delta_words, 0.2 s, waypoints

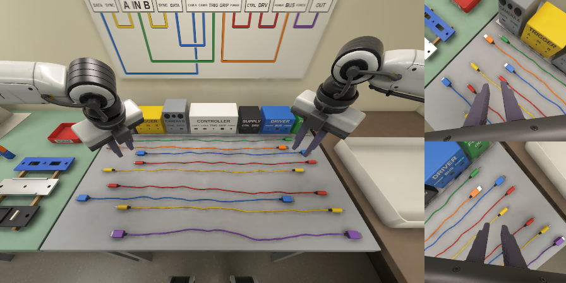R 269 366 301, 9 99 7, 64 0 -77, 25. L -265 367 300, -29 93 24, 65 0 76, 25. Base. Head 0 48. Camera 497, 0 74 67, 100 0 0

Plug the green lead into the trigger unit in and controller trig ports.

R right 0 cw 1 L right 0 tipaway 0 B519500500 E500500
